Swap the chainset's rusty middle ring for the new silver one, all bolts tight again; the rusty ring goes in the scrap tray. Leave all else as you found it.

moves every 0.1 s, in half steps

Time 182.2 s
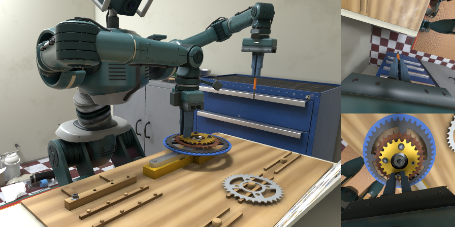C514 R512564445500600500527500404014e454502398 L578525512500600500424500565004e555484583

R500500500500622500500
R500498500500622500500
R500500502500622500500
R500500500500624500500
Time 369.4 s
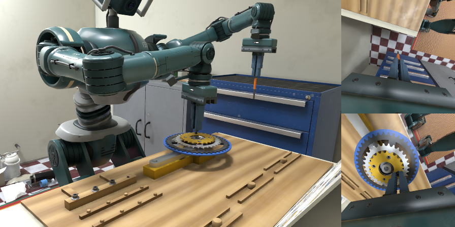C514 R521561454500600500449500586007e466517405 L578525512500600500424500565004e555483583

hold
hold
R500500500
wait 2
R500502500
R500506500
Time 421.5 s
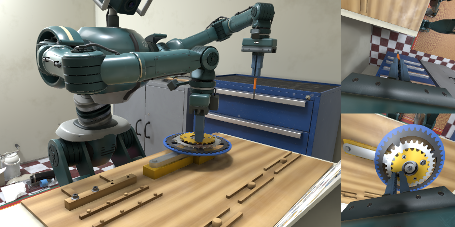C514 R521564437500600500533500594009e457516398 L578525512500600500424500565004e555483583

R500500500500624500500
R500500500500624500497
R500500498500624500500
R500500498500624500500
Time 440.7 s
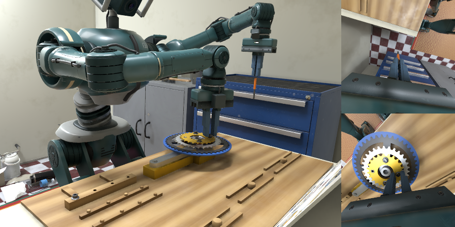C514 R530563446500600500588500548014e467516406 L578525512500600500424500565004e555484583

R500500500500378500500
R500500500500378500500
R500500500498378500500
R500500500498378500500
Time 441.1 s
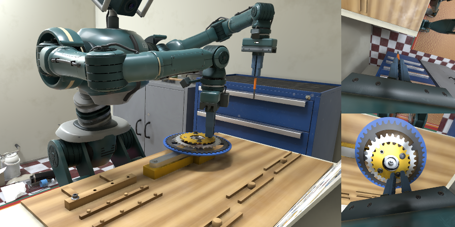C514 R530563446500600500529500596014e466515406 L578525512500600500424500565004e555484583

R500500500500386500500
R500500500500426502500
hold
R500500500500496500500
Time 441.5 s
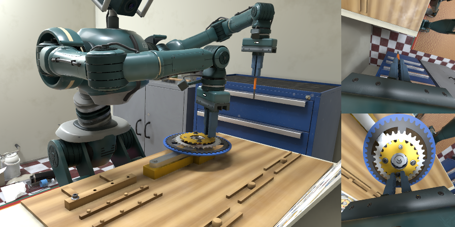C514 R530563446500600500465500594014e467515406 L578525512500600500424500565004e555484583

hold
R500500500500508500493
R500500500500550500500
R500500500500594500500
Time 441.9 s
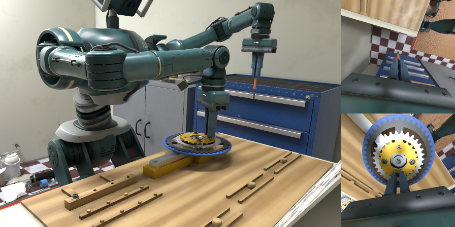C514 R529563446500600500478500598009e467515406 L578525512500600500424500565004e555484583

R502500500500618500500
R502500500500624500500
R500500500500624498500
R500498500500624498500
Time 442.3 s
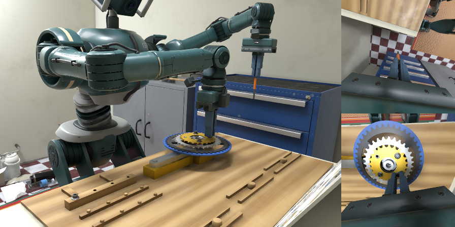C514 R530563446500600500560500580009e467515406 L578525512500600500424500565004e555484583

R500498498500624500500
R500498498500624500500
R500498498500624500500
R500498498500624500500
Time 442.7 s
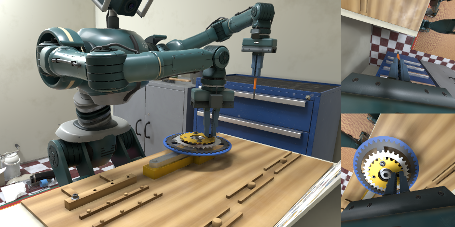C514 R530563446500600500600500503009e467515406 L578525512500600500424500565004e555484583

R500498498500624500500e502510502
R500498500500624498500
R500498500500624498500
R500498500500624500500
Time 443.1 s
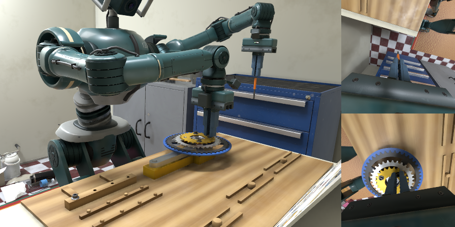C514 R530563446500600500565500424009e467517406 L578525512500600500424500565004e555484583

R500498500500624500500
R500498500500624500500
R500498500500624500500
R500498500500624500500
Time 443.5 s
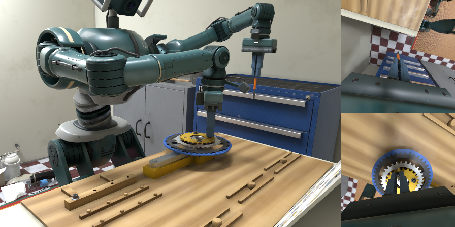C514 R530563446500600500481500402009e467518406 L578525512500600500424500565004e555484583

R500498500500624500500
R500498500500624500500
R500498500500624500500
R500498500500624498500
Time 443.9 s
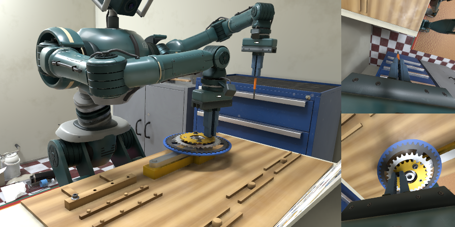C514 R530563446500600500411500454009e467519406 L578525512500600500424500565004e555484583

R500498500500624498500
R500498500500622500500
R500498500500622500500
R500498500500616500500
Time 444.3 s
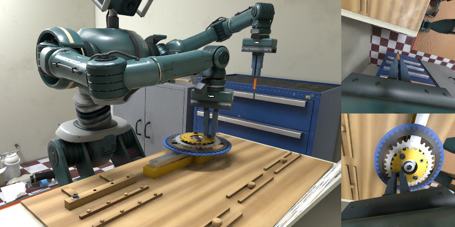C514 R529563446500600500408500539009e467520406 L578525512500600500424500565004e555484583

R500498500500574500500
R502498500500528500500
hold
hold
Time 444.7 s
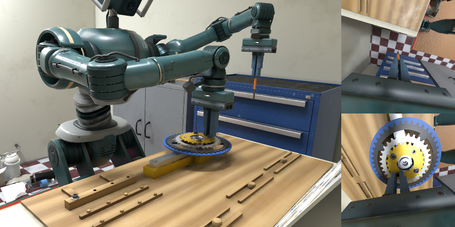C514 R530564446500600500426500567009e467520406 L578525512500600500424500565004e555484583

R500498500500494500505
R500498500500482498500
R500498500500442500500
R500500500500402500500
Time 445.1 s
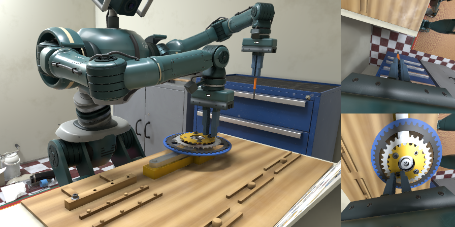C514 R530563446500600500415500553014e467520406 L578525512500600500424500565004e555484583

R500502502500382500500
R500502500500378500500
R500500500500376500500
R500498498500378500500
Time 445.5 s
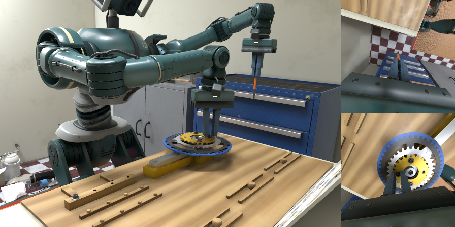C514 R530563446500600500405500469014e467519406 L578525512500600500424500565004e555484583

R500500500498378500500
R500500500498378500500
R500500502500376500500
R500500500500376500500
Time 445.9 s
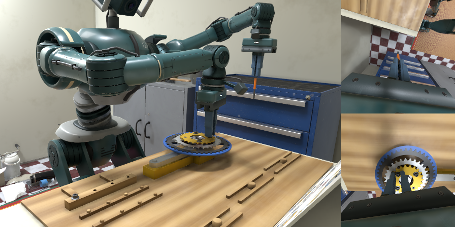C514 R530563446500600500464500407014e467517406 L578525512500600500424500565004e555484583

R500500500500378500500
R500500500500378500500
R500500500500378500500
R500500498498378500500
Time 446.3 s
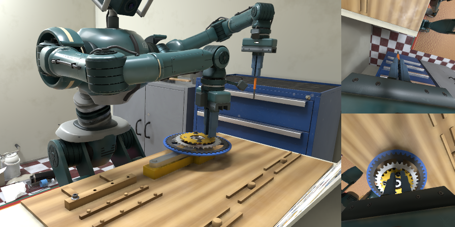C514 R530563446500600500549500413014e467517406 L578525512500600500424500565004e555484583

R500500500498376500500
R500500500500376500500
R500500500500378502500
R500500500500378500500
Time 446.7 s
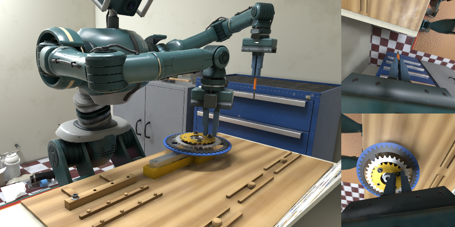C514 R530563446500600500599500483014e467516406 L578525512500600500424500565004e555484583

R500500502500376500500
R500500500500378500500
R500500500500378500500
R500500500500378500500
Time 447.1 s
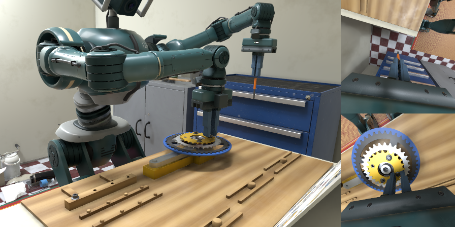C514 R530563446500600500576500566014e467515406 L578525512500600500424500565004e555484583

R500500500498378500500
R500500500498376500500
R500500500498376500500
R500500500500384502500
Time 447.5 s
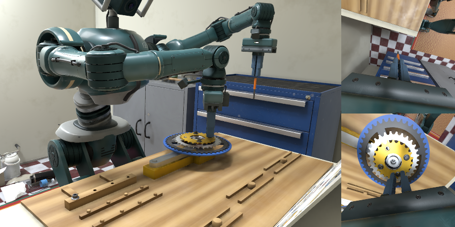C514 R530563446500600500496500600014e467515406 L578525512500600500424500565004e555484583

R500500500500428502500
R500500500500472500500
hold
hold
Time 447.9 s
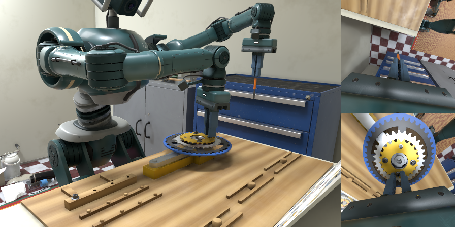C514 R530563446500600500464500593014e467515406 L578525512500600500424500565004e555484583

R500500500500550500493
R500500500500600500500
R500500500500622500500
R500500500500624500500
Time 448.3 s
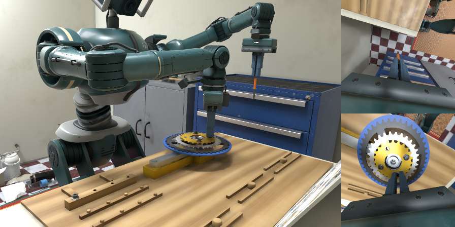C514 R530563446500600500520500598008e467515406 L578525512500600500424500565004e555484583

R500500500500624500500
R500500500500624500500
R500500500500624498500
R500500500500624498500
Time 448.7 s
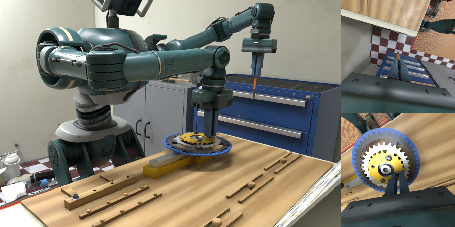C514 R530563446500600500589500545008e467515406 L578525512500600500424500565004e555484583

R500500500502624500500
R500500500502624500500e500508500
R500500500500624500500
R500500500500624500500
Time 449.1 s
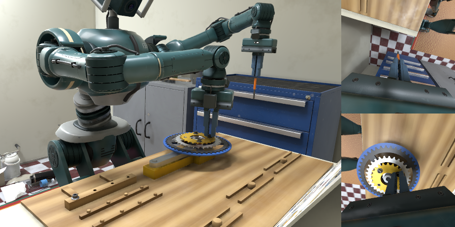C514 R530563446500600500591500459008e467516406 L578525512500600500424500565004e555484583

R500500500500624500500
R500500500500622498500
R500500500500622498500
R500500500500624500500
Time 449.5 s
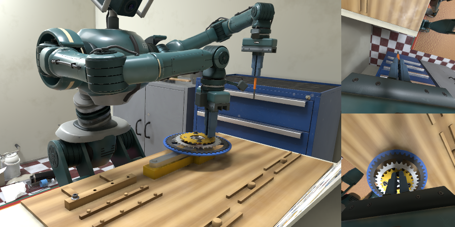C514 R530563446500600500525500403008e467517406 L578525512500600500424500565004e555484582

R500500500500624500500e502508502
R500500500500624500500
R500500500500624500500
R500500500500624500500
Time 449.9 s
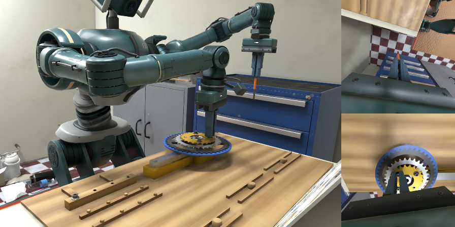C514 R530563446500600500441500420008e467518406 L578525512500600500424500565004e555484582

R500500500500624500500
R500500500500624500500
R500500500500624500500
R500500500500624500500
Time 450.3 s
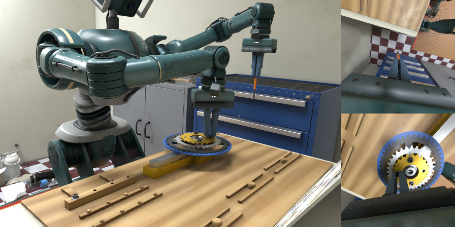C514 R530564446500600500400500496008e467519406 L578525512500600500424500565004e555484582

R500500500500624498500
R500500500500616498500e498514500
R500500500500576500500
hold
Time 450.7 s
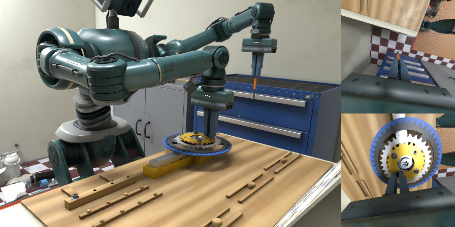C514 R530564446500600500423501564008e467521406 L578525512500600500424500565004e555484583

hold
hold
R500500500502494500507
R500500500502482500500
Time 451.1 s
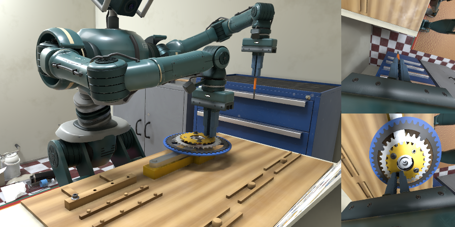C514 R530564446500600500425500566013e467521406 L578525512500600500424500565004e555484583

R500500500500442500500
R500500500498402500500
R500500500500382500500
R500500500500378500500
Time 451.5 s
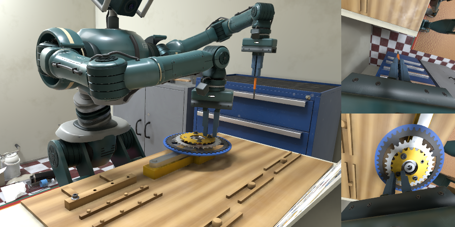C514 R530564446500600500401500513015e467520406 L578525512500600500424500565004e555484583

R500500500500378500500
R500500500500378500500
R500500500500378500500
R500500500500378500500
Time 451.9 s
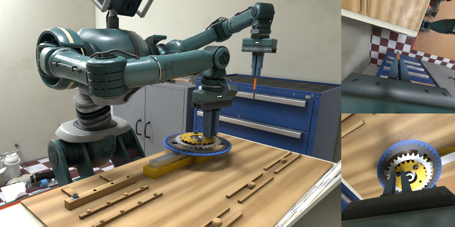C514 R530564446500600500427500431015e467518406 L578525512500600500424500565004e555484583

R500500500500378500500
R500500500500378500500
R500500500500376500500
R500500500500376500500
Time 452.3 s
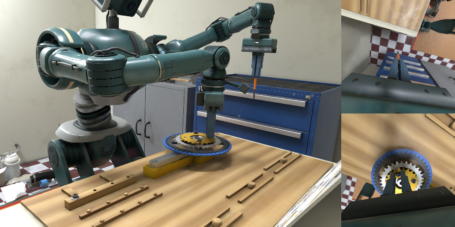C514 R530564446500600500507500400015e467517406 L578525512500600500424500565004e555484583

R500500500500378500500
R500500500500378500500
R500500500500378500500
R500500500500378500500
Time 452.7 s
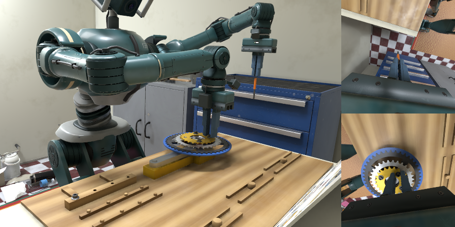C514 R530564446500600500582500442015e467517406 L578525512500600500424500565004e555484583

R500500500500378500500
R500500500500378500500
R500500500500378500500
R500500500500376500500
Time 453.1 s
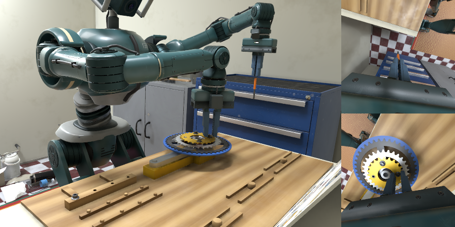C514 R530564446500600500596500526015e467516406 L578525512500600500424500565004e555484583

R500500500500376500500
R500500500500378500500
R500500500500378500500
R500500500500378500500
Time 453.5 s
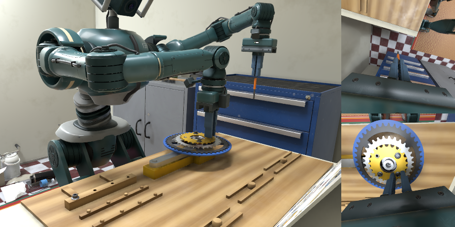C514 R530564446500600500540500592015e467516406 L578525512500600500424500565004e555484583

R500500500498378500500
R500500500498386500500
R500500500500426500500
hold
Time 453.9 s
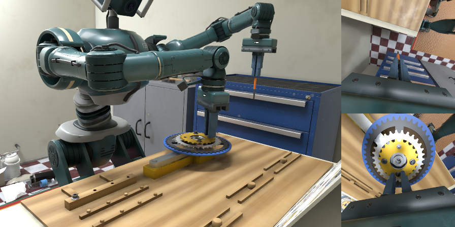C514 R530564446500600500467500594015e467515406 L578525512500600500424500565004e555484583

R500500500500496500500
hold
R500500500500508500492
R500500500500550500500
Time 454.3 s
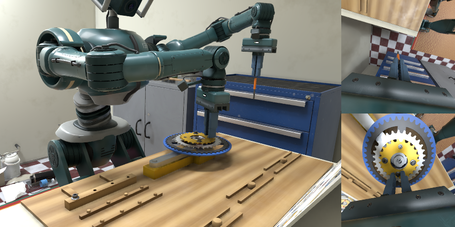C514 R530564446500600500467500594010e467515406 L578525512500600500424500565004e555484583

R500500500500596500500
R500500500500618500500
R500500500500622500500
R500500500500624500500
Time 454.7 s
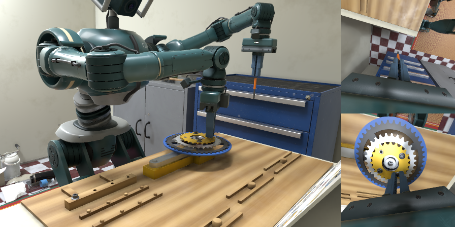C514 R530564446500600500541500591009e467515406 L578525512500600500424500565004e555484583

R500500500502624500500
R500500500502624498500
R500500500500624498500
R500500500500624500500
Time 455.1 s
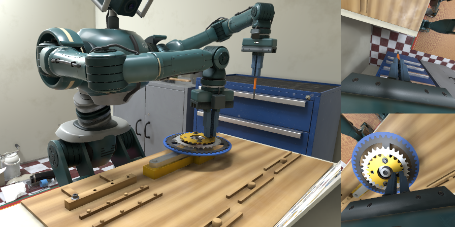C514 R530564446500600500597500524009e467516406 L578525512500600500424500565004e555484583

R500500500500624500500
R500500500500624500500
R500500500500622500500
R500500500502624498500
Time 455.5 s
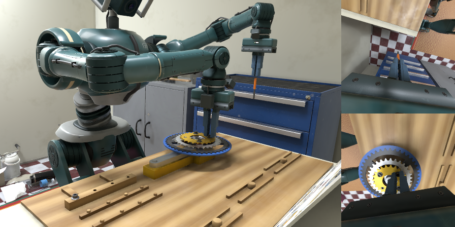C514 R530564446500600500580500440009e467516406 L578525512500600500424500565004e555484583

R500500500500626498500
R500500500500624500500
R500500500500624500500e502508502
R500500500500624500500
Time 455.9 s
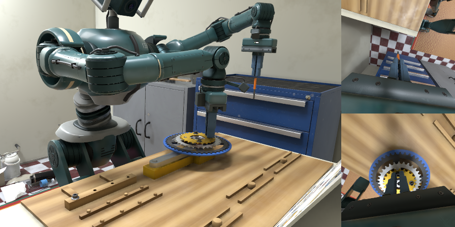C514 R530564446500600500503500400009e467517406 L578525512500600500424500565004e555484583

R500500500500624500500
R500500500500624500500
R500500500500624500500
R500500500500624500500
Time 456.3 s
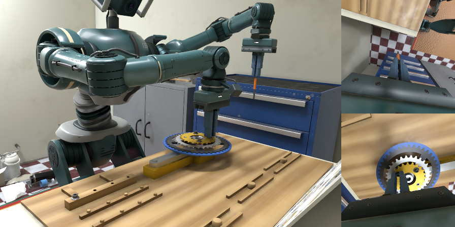C514 R530564446500600500424500435009e467518406 L578525512500600500424500565004e555484583

R500500500500622498500
R500500500500622498500
R500500500500624500500
R500500500502624500500
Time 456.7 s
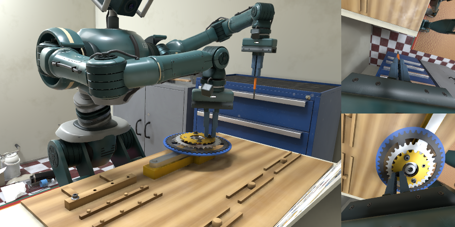C514 R530564446500600500402500518009e467519406 L578525512500600500424500565004e555484583

R500500500502616500500
R500500500500576500500e500514502
hold
hold
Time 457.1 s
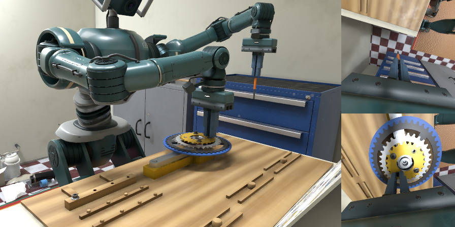C514 R530564446500600500426500568009e467521406 L578525512500600500424500565004e555484583

hold
R500500500500500500510
hold
hold
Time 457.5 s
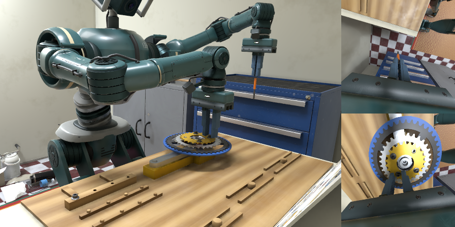C514 R530564446500600500426500568019e467521406 L578525512500600500424500565004e555484583

hold
R500498500
R500482500
R494468494500496500500
R468474470500476500500
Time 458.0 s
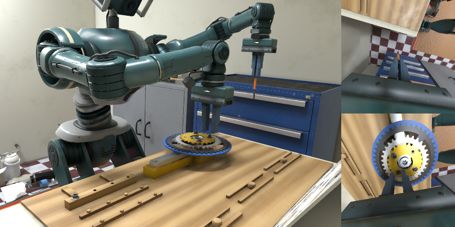C514 R529560445500600500425500566019e467519406 L578525512500600500424500565004e555484583

R439492443500456500500e436476449
R423500429500444500500e411476437
R421498427500442500500
R423498429500442502500
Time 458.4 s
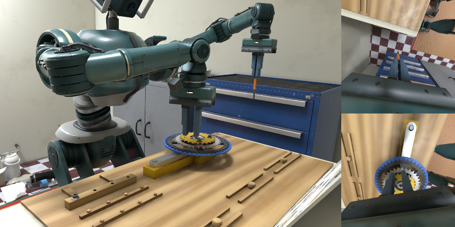C514 R513559430501600500405501531019e451516395 L578525512500600500424500565004e555484582

R423498427500442502500
R421502427500442502500
R423500427500442500500
R423498427500442500500
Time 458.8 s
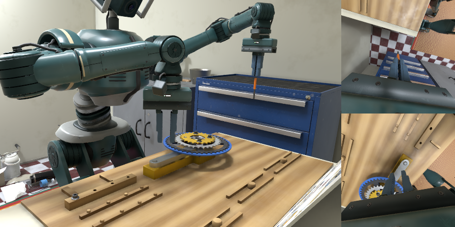C514 R497559415501600500401501490019e431517388 L578525512500600500424500565004e555484582

R423498427500442502500
R423500429500442502500
R421500429500442500500
R421500427498442500500e404490507
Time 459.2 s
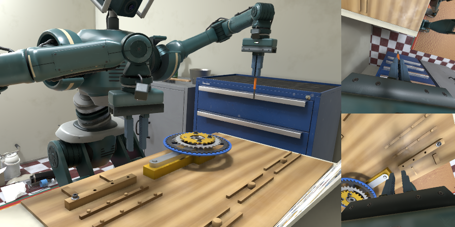C514 R480559400501600500413501450019e410517387 L578525512500600500424500565004e555484582

R423498427498442500500
R425498429500442500500
R423500429500440502500
R425508427498438502500
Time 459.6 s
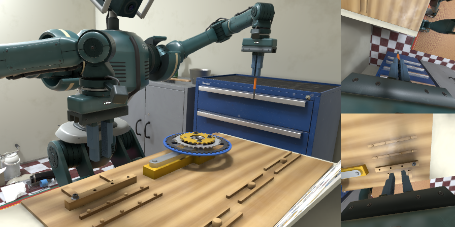C514 R466559387500600501437501422019e392516390 L578525512500600500424500565004e555484582

R431520433498436500500
R452552456500436500500
R476578480500440500500
R494564492498462500500
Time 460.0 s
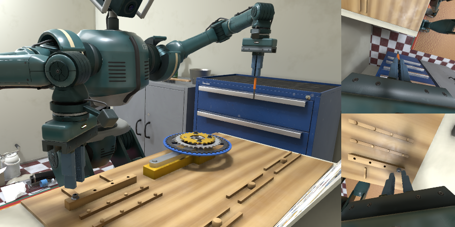C514 R456571377500600501481501402019e383518394 L578525512500600500424500565004e555484582

R500530498498486500500
hold
R500502502
R500500500500500500500
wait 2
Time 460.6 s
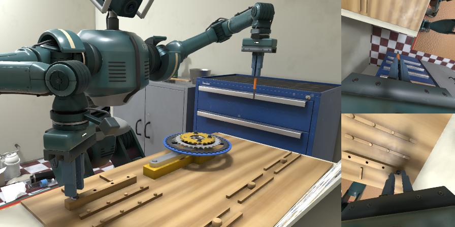C514 R456572377500600500483500401019e383519394 L578525512500600500424500565004e555484582

R500508498
R500514498
R500512498
hold
